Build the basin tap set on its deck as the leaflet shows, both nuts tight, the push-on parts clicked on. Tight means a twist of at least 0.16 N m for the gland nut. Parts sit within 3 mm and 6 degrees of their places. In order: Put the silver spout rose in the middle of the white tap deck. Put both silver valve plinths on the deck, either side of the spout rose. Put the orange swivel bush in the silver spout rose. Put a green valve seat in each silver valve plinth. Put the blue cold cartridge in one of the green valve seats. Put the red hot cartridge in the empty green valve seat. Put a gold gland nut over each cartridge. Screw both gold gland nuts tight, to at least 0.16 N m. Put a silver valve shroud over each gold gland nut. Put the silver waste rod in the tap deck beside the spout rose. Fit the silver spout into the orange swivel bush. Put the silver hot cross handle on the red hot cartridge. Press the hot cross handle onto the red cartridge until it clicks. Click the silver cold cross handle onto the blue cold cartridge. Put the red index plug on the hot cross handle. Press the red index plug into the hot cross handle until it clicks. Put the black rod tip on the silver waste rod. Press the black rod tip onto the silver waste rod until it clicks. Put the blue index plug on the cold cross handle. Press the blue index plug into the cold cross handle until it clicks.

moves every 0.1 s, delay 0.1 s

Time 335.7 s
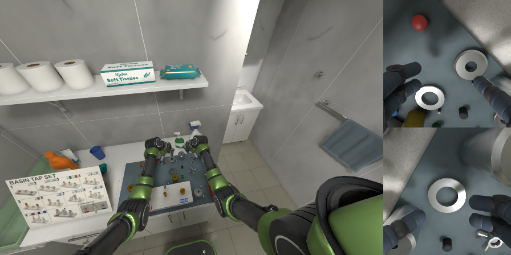C544 R500709389501600499577499436044t500469630i512531632m488531632e539650295 L460704385499600498565502576062t500541645i512461646m488461646e446644285

L514518514
L506509506
Rt500499500
R500499499 L500500499500500500500
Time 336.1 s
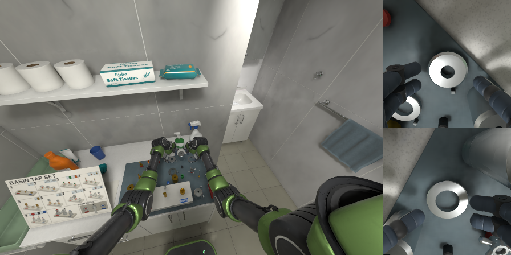C544 R500710389501600500577499436049t500467630i512532631m488532631e539650295 L463709388499600499565501576062t500541645i512461646m488461646e447641289

hold
hold
hold
L499508499
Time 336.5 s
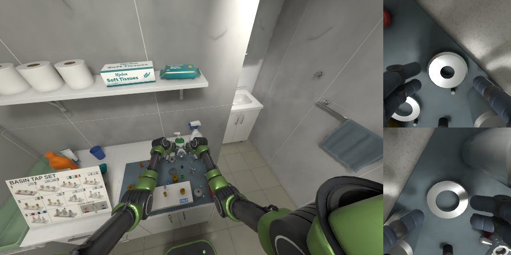C544 R500710389501600500577499436049t500466630i512532631m488532631e539650295 L463709389499600499565502576062t500541645i512461646m488461646e448641290

L499515500
L499517500
L499513500
hold
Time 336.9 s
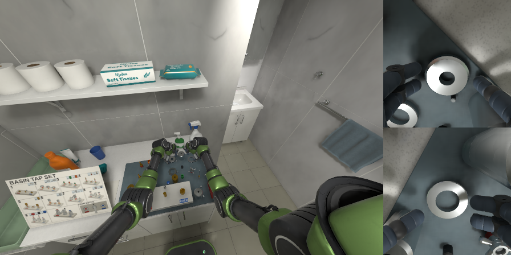C544 R501710389501600500577499436049t500466630i512532631m488532631e539650295 L463714389499600499565502576062t500541645i512461646m488461646e448639291

hold
hold
hold
Lt500496500i500504500m500504500
L499501498t500495500i500505500m500505500
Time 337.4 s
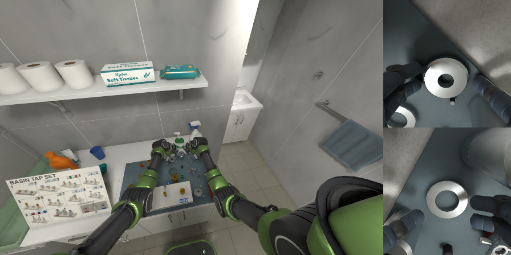C543 R500710389501600500577499436049t500466630i512532631m488532631e539650296 L463714389500600499565501576062t500540645i512461646m488461646e447639292

hold
Lt500495500i500505500m500505500
Lt500495500i500505500m500505500
L499501497t500495500i500505500m500505500
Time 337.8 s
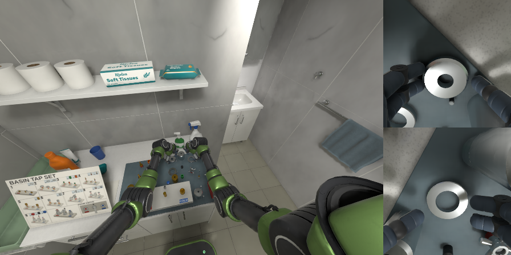C544 R500710389501600500577499436049t500466630i512532631m488532631e539650295 L463714389500600499565501576054t500538645i512467647m488467647e447639291

Lt500500501i500505500m500505500
Lt500501500i500505500m500505500
Lt500498500i500501500m500501500
Lt500493499i500502499m500503499
L500501498t500488498i500504499m500505499
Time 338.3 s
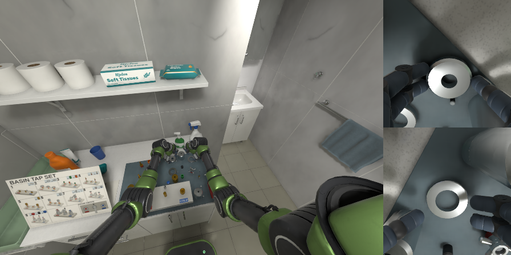C543 R500710389501600500577499436049t500466630i512532631m488532631e539650296 L463714389500600499565501576051t500538646i512470647m488470647e447640292

Lt500488498i500506499
Lt500488498i500507499m500507499
hold
L500494497
L500482496500500500500
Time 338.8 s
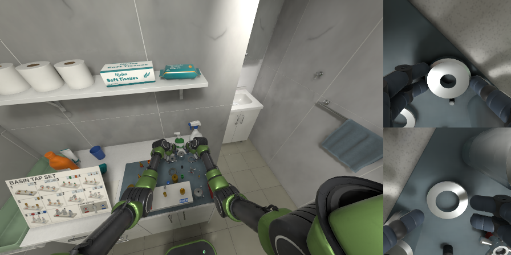C544 R500710389501600500577499436049t500466630i512532631m488532631e539650295 L463714389499600499565501576049t500536645i512470647m488470647e447639291

L500469489500501500500
L500458475501502500500
L499457458500503500500
L498462444500504500500
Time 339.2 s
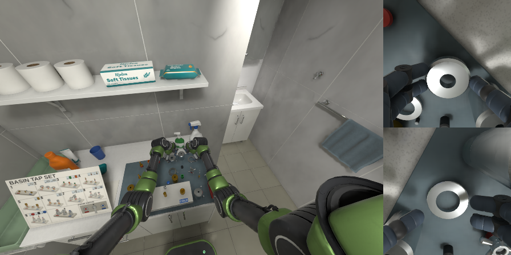C544 R501710389501600500577499436049t500466630i512532631m488532631e539650295 L463705385499600500566501575048t500535645i512470647m488470647e447645283

L498469436499504500500
L497477432499504500500
L497482430499505500500
L498486429499505500500
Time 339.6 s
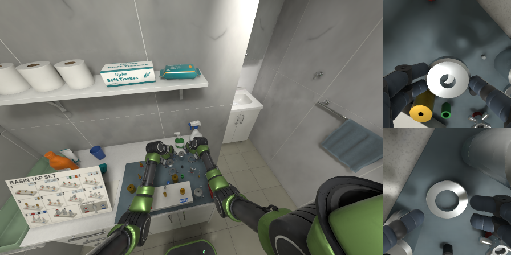C543 R501710389501600500577499436049t500466630i512532631m488532631e539650296 L462695366499600500569501573048t500535645i512470647m488470647e446655266

L498489428499505500500
L498492428499504500500
L498495428499504500500
L498498428499504500500
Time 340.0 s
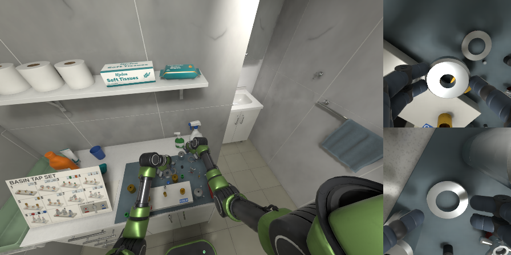C543 R500710389501600500577499436049t500466630i512532631m488532631e539650296 L462692344499600500572501569048t500535645i512470647m488470647e445660246

L498502435499504500500i500508498m500509498
L499507447
L499508465499503500500
L500506481
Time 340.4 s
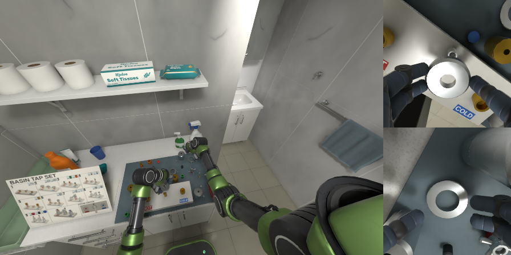C543 R500710390501600500577499436049t500466630i512532631m488532631e539650296 L461693325499600499575501566048t500535645i512470647m488470647e444661229

L500503492500501500500
hold
hold
hold
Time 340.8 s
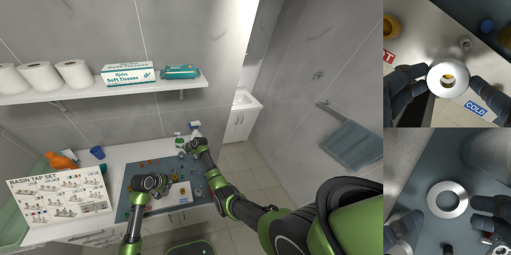C543 R500710390501600500577499436049t500466630i512532631m488532631e539650296 L461694321499600499576501565048t500535645i512470647m488470647e444661227

hold
L500501499499500499500
L500504499
L500506499
L500507499
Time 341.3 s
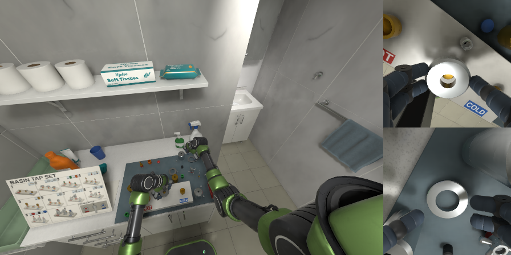C543 R500710390501600500577499436049t500466630i512532631m488532631e539650296 L461695322500600499576501565048t500535645i512470647m488470647e444661227

L500507499
L500507499
L500507499
L500507498
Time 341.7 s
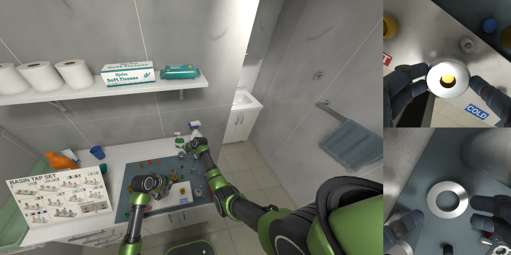C543 R500710390501600500577499436049t500466630i512532631m488532631e539650296 L461697322500600498576501565048t500535645i512470647m488470647e444661227

L500507499
L500507499
L500507499
L501507499
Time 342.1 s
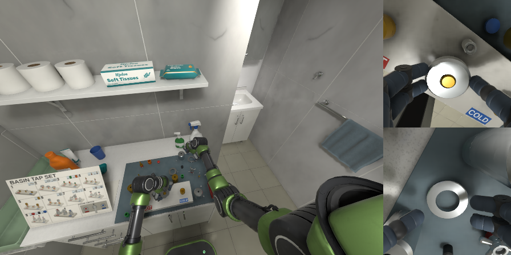C543 R500710390501600500577499436049t500466630i512532631m488532631e539650296 L461700321500600498576501565048t500535645i512470647m488470647e444661226

L501507499
L501507499
L500507499
L500507499
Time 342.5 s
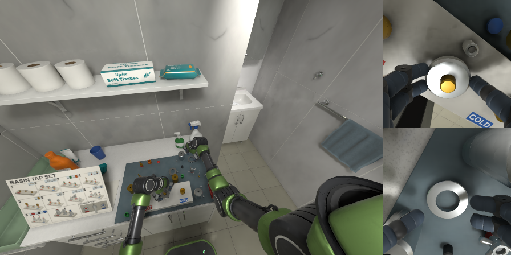C543 R500710390501600500577499436049t500466630i512532631m488532631e539650296 L461703321500600498576501565048t500535645i512470647m488470647e444661226

L500507499
L500507499
L500507499
L500506499
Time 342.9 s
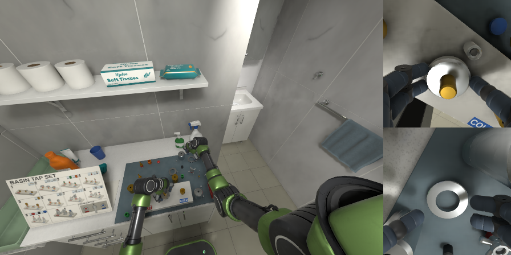C543 R500710390501600500577499436049t500466630i512532631m488532631e539650296 L461705321500600498576501565048t500535645i512470647m488470647e444661225

hold
hold
hold
Lt500494499i500505499m500505499
L500501499500501500500t500499500i500501500m500501500
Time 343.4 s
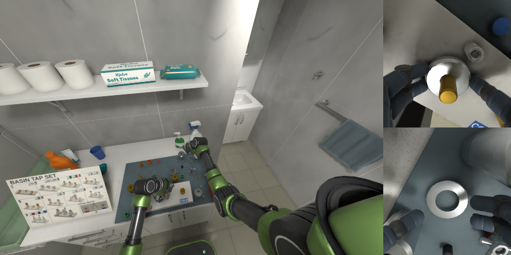C543 R500710390501600500577499436049t500466630i512532631m488532631e539650296 L461706322500600498576501565049t500536645i512470646m488470647e444661225

Lt500501500i500499500m500499500
L500499499500500500500t500502500i500497500m500497500
L500489500500499500500t500503500i500496500m500496500
L501477503500498500500t500506500i500491500m500491500
L503463515500498500500t500508500i500490500m500490500
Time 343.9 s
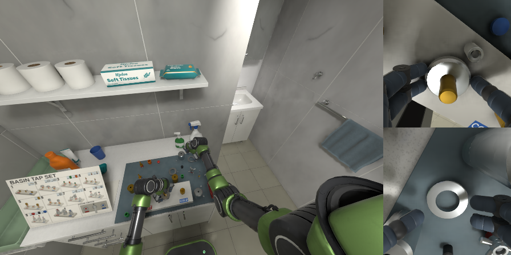C543 R500710390501600500577499436049t500466630i512532631m488532631e539650296 L461705322500600498576501565054t500538645i512467646m488467647e444661226

L504456528500497500500t500504500
L506460544501496500500i500496500m500496500
L508469556501495500500
L509482563501495500500
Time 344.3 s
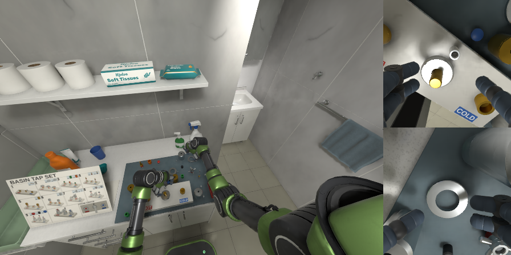C543 R500710390501600500577499436049t500466630i512532631m488532631e539650296 L462694329500600499574501567068t500544645i512459646m488458647e444661235

L509492565501495500500
L507502555
L506507542501497500500
L503507524
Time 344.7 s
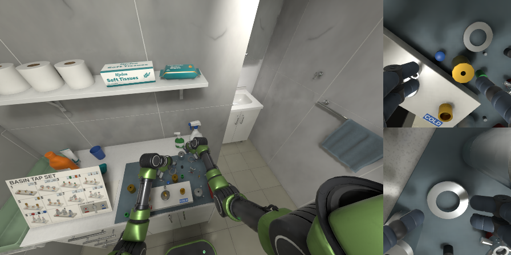C544 R500710389501600500577499436049t500466630i512532631m488532631e539650295 L465690350500600499570501571068t500544645i512458646m488458647e446658256

L502504511
hold
hold
hold
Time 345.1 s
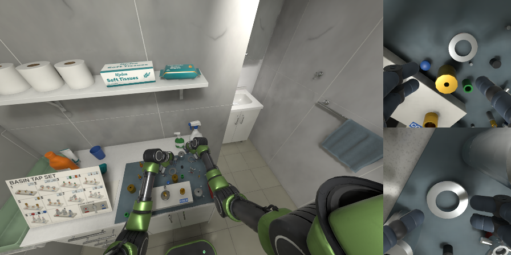C543 R500710389501600500577499436049t500466630i512532631m488532631e539650295 L465692355500600499569500572068t500544645i512458646m488458647e446657259

hold
Lt500501501i500498500m500498500
Lt500509503i500490502m500490502
Lt500520503i500479502m500479502
Lt500527500i500474500m500474500
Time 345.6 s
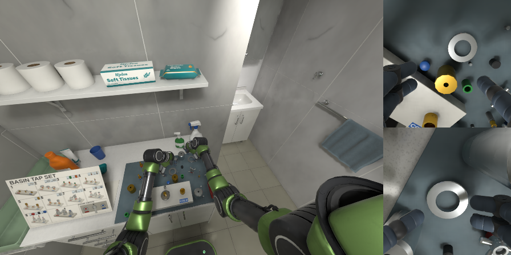C543 R500710389501600500577499436049t500466630i512532631m488532631e539650296 L465692355500600500569500572078t500548647i512453648m488453648e446657259

Lt500523498i500477498m500477498
hold
hold
hold
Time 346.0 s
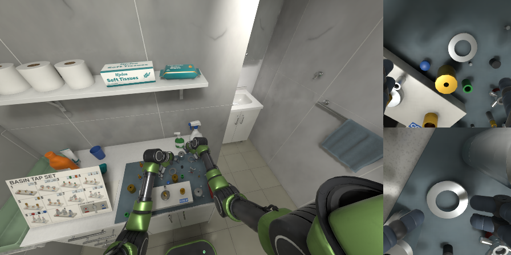C543 R500710389501600500577499436049t500466630i512532631m488532631e539650296 L465692355500600500569500572126t500575646i512427647m488426647e446657259

hold
L501507505500502500500t500491500i500509500m500508500
L501517511500503500500t500488500i500512500m500512500
L502532518500505500500i500512500
L503542521500506500500t500490499i500511499m500510499
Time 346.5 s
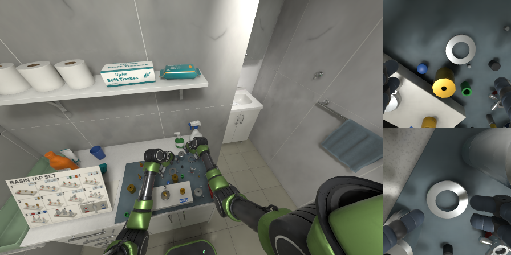C543 R500710389501600500577499436049t500466630i512532631m488532631e539650296 L466696358500600499571500570110t500565646i512438647m488437647e447656261

L503543519500506500500t500490500i500511500m500510500
L502537514500505500500t500489500i500511500m500511500
L501524507t500489500i500512500m500512500
Lt500489500i500512496m500511499
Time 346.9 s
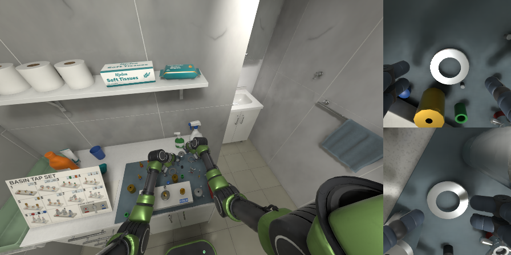C544 R500710389501600500577499436049t500466630i512532631m488532631e539650295 L466709363500600499575501566085t500553646i512451647m488449647e447655266

Lt500489495i500512491m500511493
Lt500489490i500513485m500512488
Lt500488485i500504493m500511486
Lt500495493i500504493m500504493
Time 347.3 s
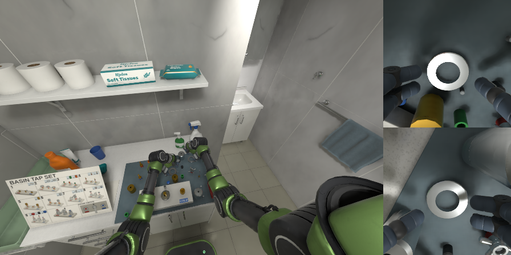C543 R500710389501600500577499436049t500466630i512532631m488532631e539650295 L466710364500600499575501566058t500540640i512466636m488463638e447655266

Lt500496493m500502495
Lt500499500i500503497m500501500
R500505498 L500505499t500498497i500500499m500501498
R500515498499501501500 L501516499501500501500
R499522498 L501522499m500500499
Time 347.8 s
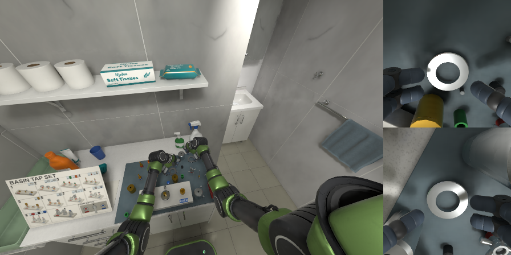C543 R500711389501600500577499436049t500466630i512532631m488532631e539650295 L466711364500600499575501566049t500534632i512468632m488467632e447655266

R499520499 L501521499
R500514499 L500514499
R500507499
L500502499
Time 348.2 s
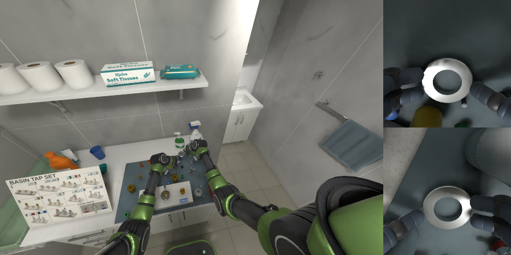C544 R500717389500600499576499435049t500466630i512533631m488533631e539649296 L466717364499600500575501566049t500534630i512467632m488467631e447655266

hold
hold
R500500499
Li500501500
R500500499
hold
R500500499
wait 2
Rt500503499i500498499m500498499 Lt500497499i500503499m500502499
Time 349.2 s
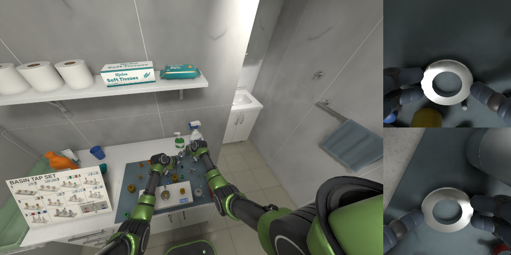C543 R500718389500600499576499435047t500468629i512532631m488532631e539649297 L466717364499600500575501566047t500532629i512468631m488468631e447655266

Rt500504498i500497499m500497499 Lt500495498m500503499
hold
R500499499t500504499i500497499m500496499 L500499499i500503499m500503499
Ri500497499 Lm500504499
Rt500503499i500497499 Li500504499
R500499499t500504499i500495499m500495499 L500499499t500497499
R500499499t500505499
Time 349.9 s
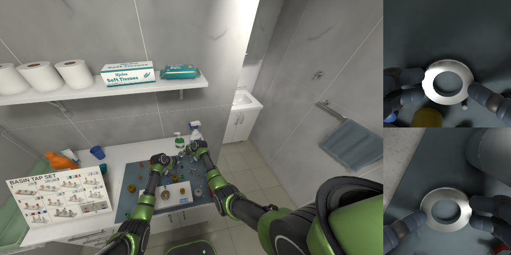C543 R500717389500600499576499435044t500470628i512531631m488531631e539650297 L466717364499600500575501566045t500530628i512469631m488468631e447655266

Ri500495499m500495499 Lt500496499i500505498m500505498
Rt500506498i500494498m500494498
R500499499t500507498 L500499499t500495498i500506498m500506498
Ri500493498m500493498
Lt500493498
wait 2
R500496499 L500496499
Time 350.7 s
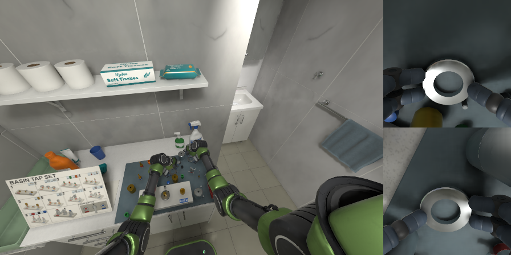C543 R500717389500600499576499435044t500470629i512531631m488531631e539649296 L466717364499600500575501566044t500530628i512469631m488469631e447655266

R500491499t500508497 L500491499
R500483499 L498483497
R500474497 L493477493
R498462489500497500500 L478471485500501500500
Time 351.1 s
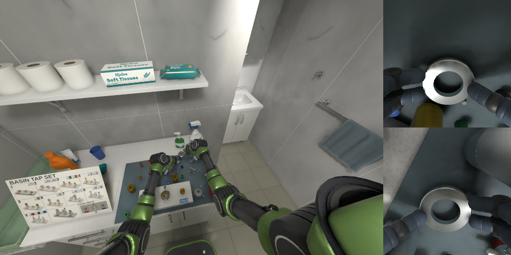C544 R500714389500600499576499435044t500470629i512531631m488531631e539650296 L466714363499600500575501566044t500530628i512469631m488469631e447655265

R495453477500495500500 L462469478
R491455461500492500500 L447472471
R489464447500490499500 L441476467
R487476438500489499500 L443482459
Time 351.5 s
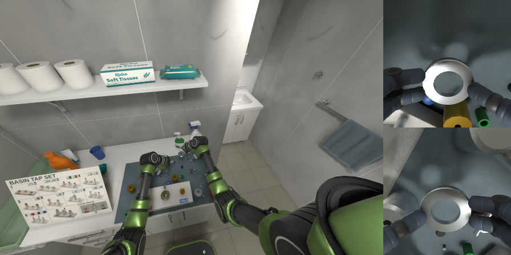C544 R498700380500600499580500440044t500470629i512531631m488531631e540653288 L452704356499600500576500565044t500530628i512469631m488469631e443657258

R486485433500489499500 L449485452
R486492431500489500500 L462488442
R486496430500489500500 L475490435
R486499430499489500500 L486494429
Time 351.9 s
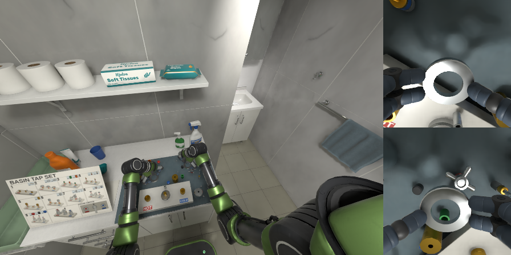C543 R494696359501600500587499451044t500470629i512531631m488531631e544659273 L438700340500600500576500565044t500530628i512469631m488469631e442660244

R486502430499489500500 L493497429
R486506431499489500500 L495502440499500500500
R487509434500489500500 L496506455
R489512445500491500500 L496507474
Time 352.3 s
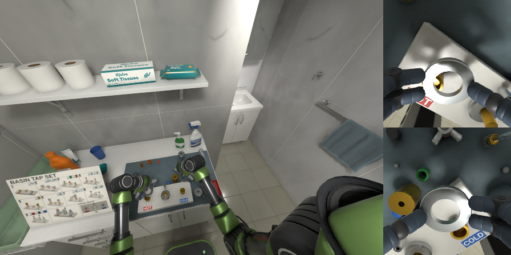C543 R490697340501600500592499460044t500470629i512531631m488531631e547661263 L436700322500600500576500565044t500530628i512469631m488469631e445661230

R492514459499493500500
R495511476
hold
hold
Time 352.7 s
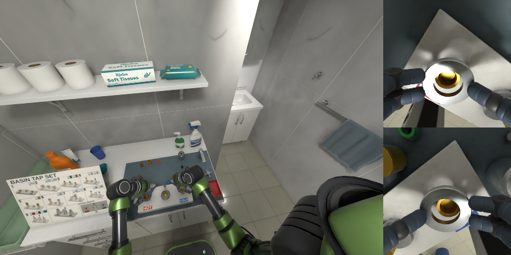C543 R487701327501600500595499467044t500470629i512531631m488531631e553661253 L435701317500600500576501565044t500530628i512469631m488469631e447661225

hold
hold
hold
R501501499500500501500 L500500498
R502503498500500503500 L500502498501500499500
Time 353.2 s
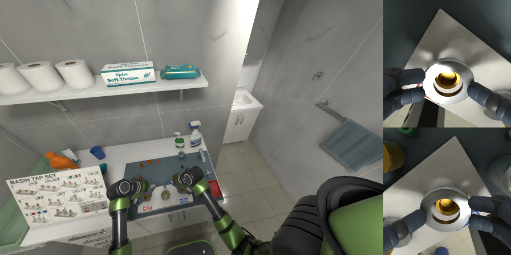C543 R487701327501600499595499467044t500470629i512531631m488531631e553661253 L435701317500600500576501565044t500530628i512469631m488469631e447661225

R503505497500500504500 L500503497501499498500
R503505497500500504500 L501504497
R502506498 L501505497
R502507498 L501507498501500499500
